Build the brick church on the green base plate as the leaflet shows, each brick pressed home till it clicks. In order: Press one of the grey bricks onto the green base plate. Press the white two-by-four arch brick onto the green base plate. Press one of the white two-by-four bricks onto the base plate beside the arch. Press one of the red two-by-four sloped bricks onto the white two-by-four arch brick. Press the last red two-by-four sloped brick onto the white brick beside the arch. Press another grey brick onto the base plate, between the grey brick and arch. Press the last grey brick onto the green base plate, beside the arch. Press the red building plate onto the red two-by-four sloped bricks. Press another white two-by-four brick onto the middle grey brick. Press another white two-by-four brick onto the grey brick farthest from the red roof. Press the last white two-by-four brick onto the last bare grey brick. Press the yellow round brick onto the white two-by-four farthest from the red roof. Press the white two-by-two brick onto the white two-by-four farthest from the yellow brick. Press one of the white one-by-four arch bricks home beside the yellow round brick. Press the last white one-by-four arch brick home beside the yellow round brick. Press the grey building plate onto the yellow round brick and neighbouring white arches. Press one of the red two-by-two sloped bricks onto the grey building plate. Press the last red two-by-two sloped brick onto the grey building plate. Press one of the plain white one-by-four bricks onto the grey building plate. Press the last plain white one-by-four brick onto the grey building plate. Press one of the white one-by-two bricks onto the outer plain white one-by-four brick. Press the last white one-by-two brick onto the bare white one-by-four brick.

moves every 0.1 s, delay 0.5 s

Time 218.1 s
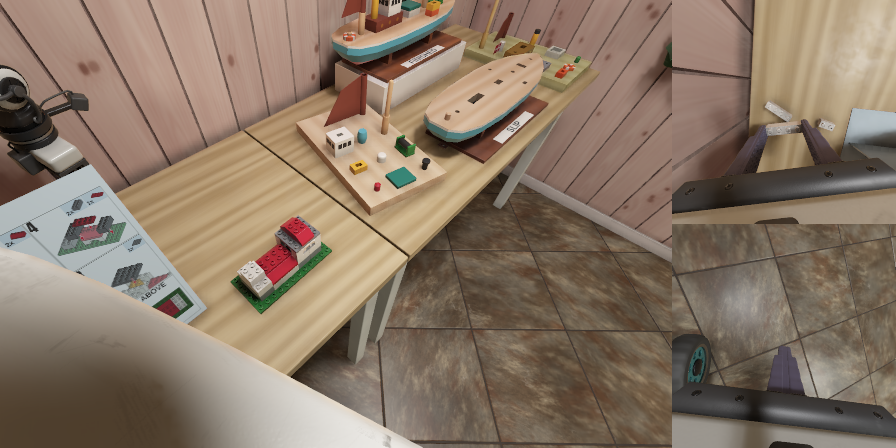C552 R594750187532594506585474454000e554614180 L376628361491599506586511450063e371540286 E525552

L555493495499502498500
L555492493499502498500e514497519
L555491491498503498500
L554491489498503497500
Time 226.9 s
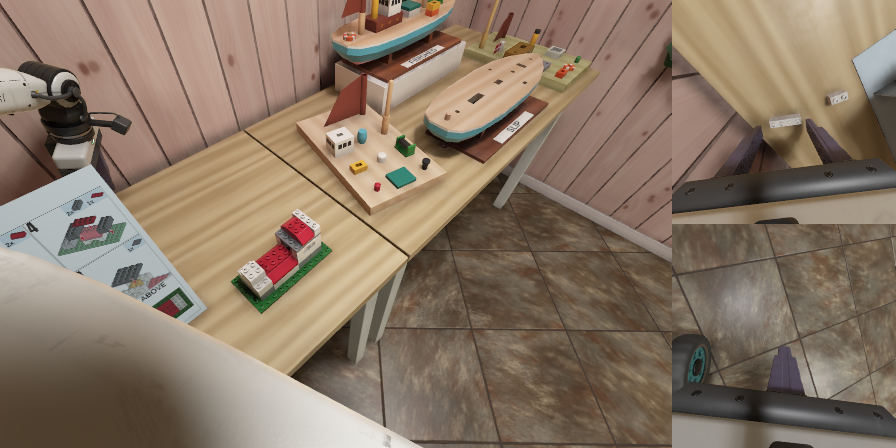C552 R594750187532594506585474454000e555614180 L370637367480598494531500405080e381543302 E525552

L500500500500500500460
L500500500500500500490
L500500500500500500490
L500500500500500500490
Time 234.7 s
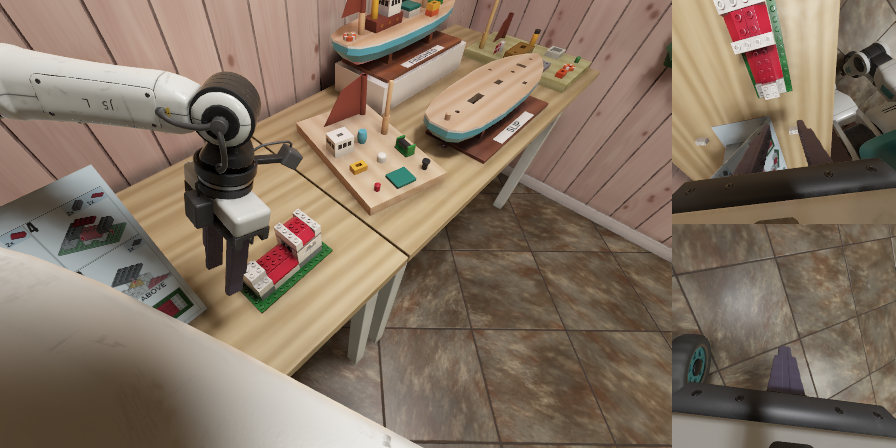C552 R594750187532594506585474454000e555614180 L451616305475594479566501425048e394538314 E525552

L490520486499501501500
L494512492
L497505496
L499501499
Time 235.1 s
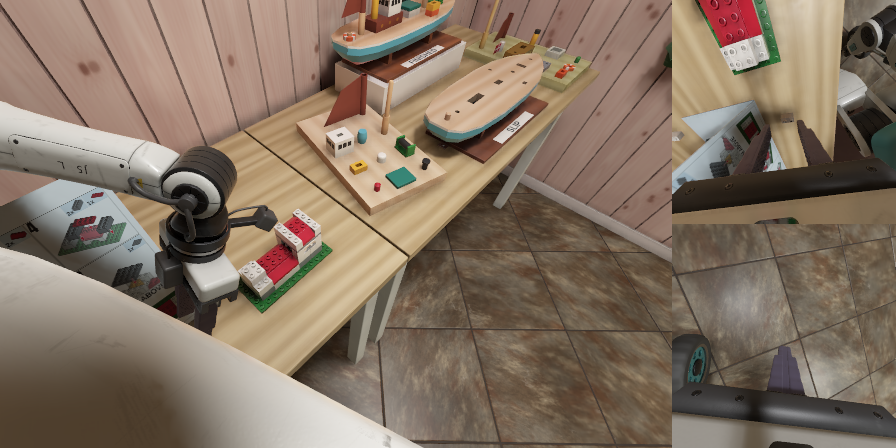C552 R594750187532594506585474454000e555614180 L440629291470592475563500422048e389544310 E525552

hold
hold
L500504500
L499509500
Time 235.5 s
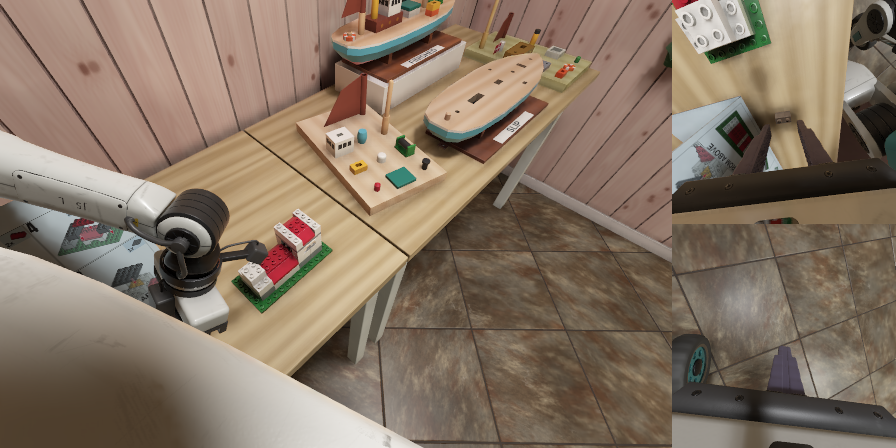C552 R595750187532594506585474454000e555614180 L437636287468591475562500422048e389546309 E525552

L499514500499499500500
L500516501e507503506
L500514500
L500509500501500500460
L500505500501500500460
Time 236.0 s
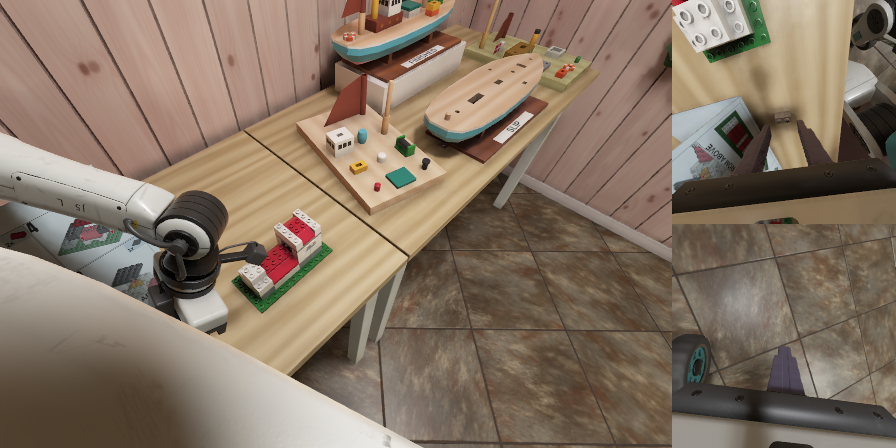C552 R594750187532594506585474454000e555614180 L437637287469592475563500422048e389547309 E525552

L500502500500500500460
L500501500500500500464
hold
hold
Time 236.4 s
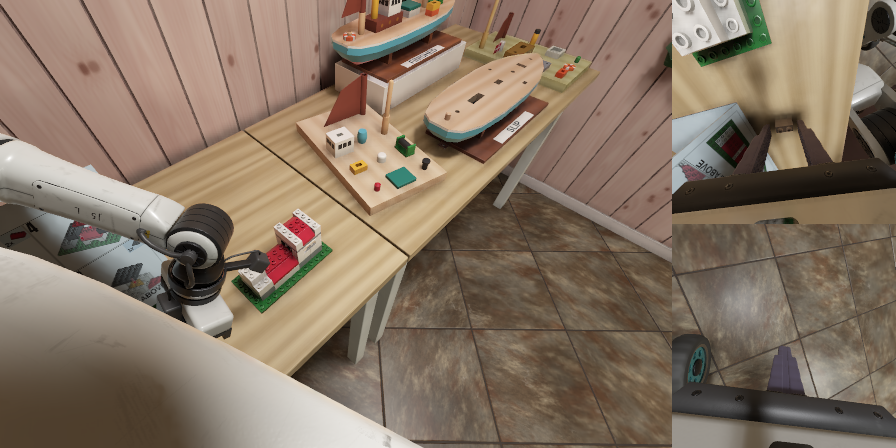C552 R594750187532594506585474454000e555614180 L437643287469591474563500422048e391548311 E525552

hold
hold
hold
L500495500
L500488500
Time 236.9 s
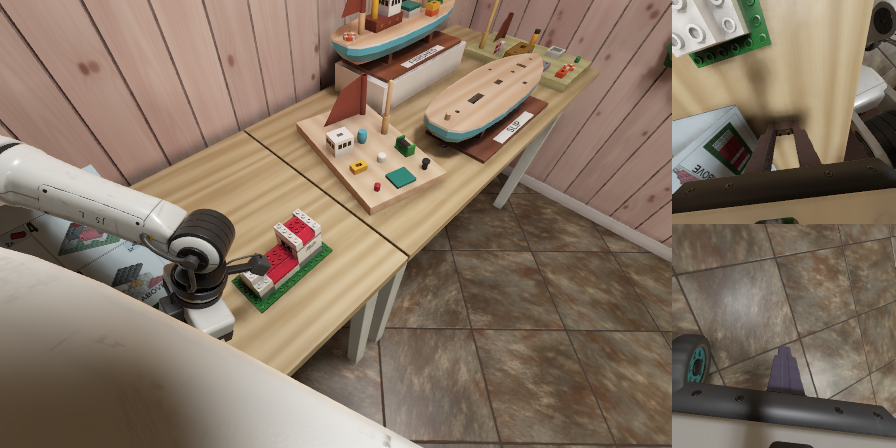C552 R594750187532594506585474454000e555614180 L437644287468591475563500422030e391549311 E525552

L501476501
L504466504
L510462513499499500500
L517463522499498501500
L523467530
L527472534500498501500
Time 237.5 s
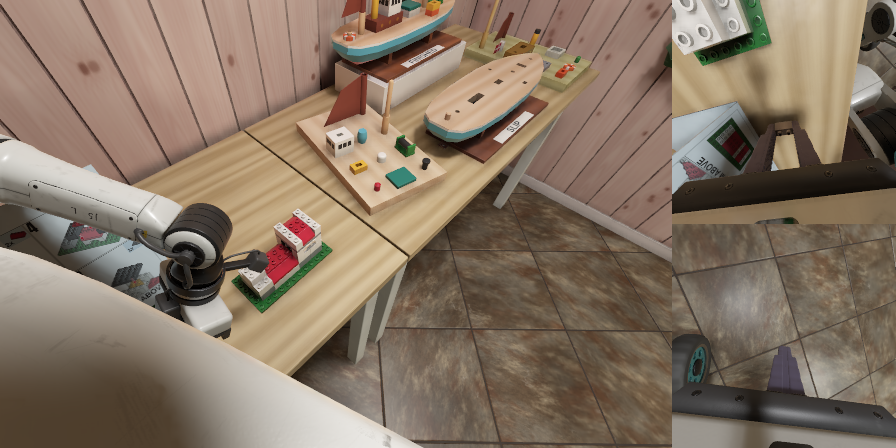C552 R595750187532594506585474454000e555614180 L437638287469592475563500422030e389547309 E525552

L529479537500497500500e526488519
L530485539500497500500
L531491540501498500500
L532496540501498500500
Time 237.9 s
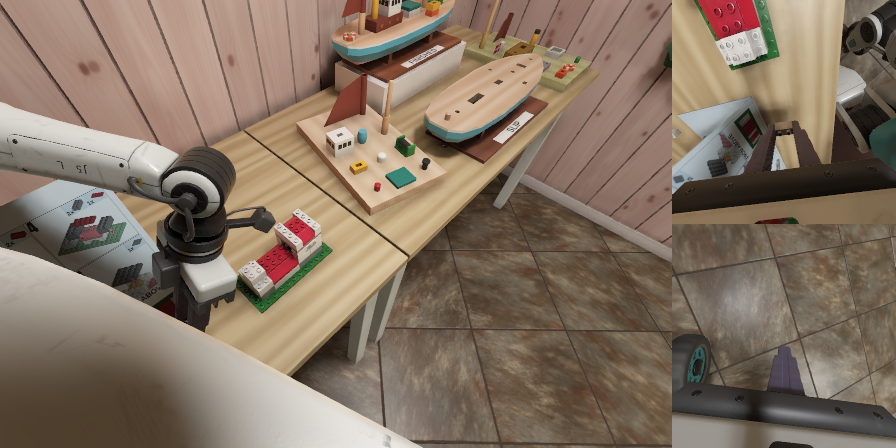C552 R595750187532594506585474454000e555614180 L444622296469591474565500424030e392542312 E525552

L532500540501497500500
L531502541501497499500
L531505541501498499500
L531506540501498500500e540501510
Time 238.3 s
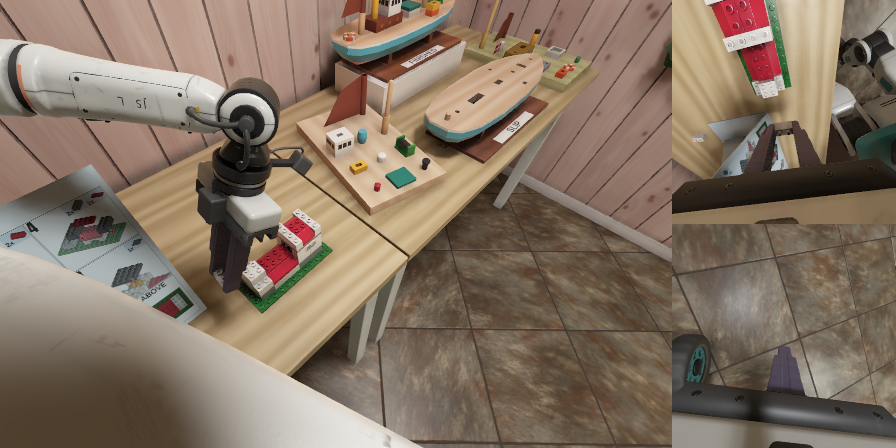C552 R594750187532594506585474454000e555614180 L456615311470591472568500426030e401538319 E525552

L528507536501498500500
L524507531502498500500
L516506522
L509504513
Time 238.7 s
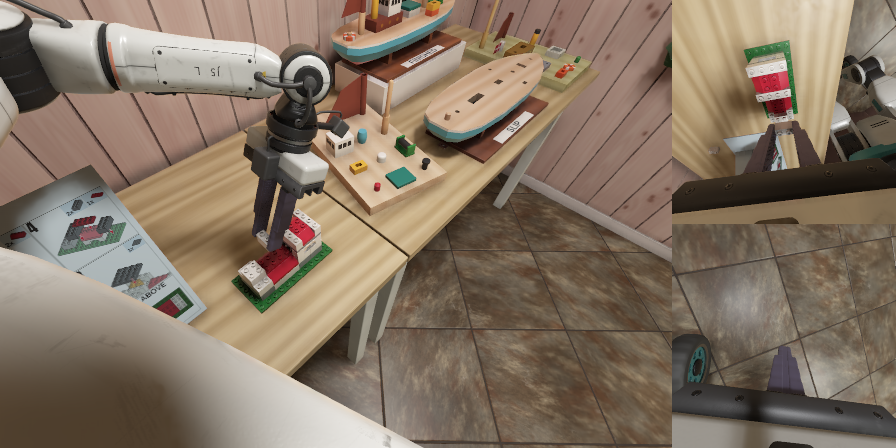C552 R595750187532594506585474454000e555614180 L472615331471591470571500430030e421539327 E525552

L504502506
hold
hold
hold
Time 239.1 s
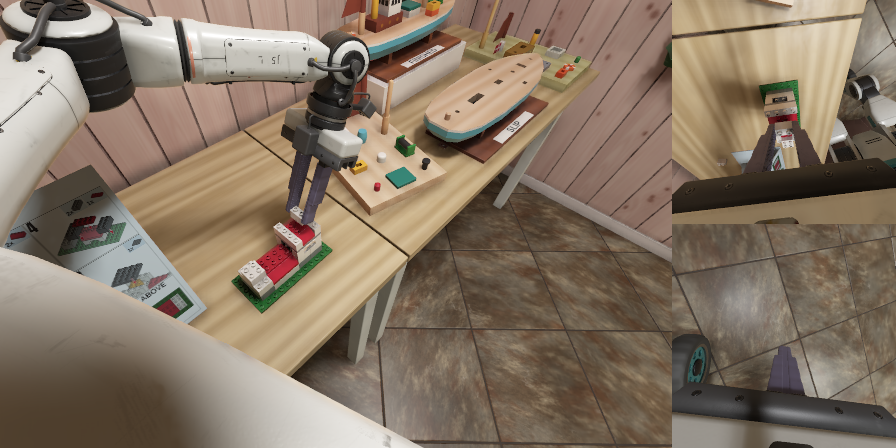C552 R594750187532594506585474454000e555614180 L482618344471591470573500432030e437540329 E525552

L499504500
L500508500500499500500
L500509500
L500508500
L499508499501500499500
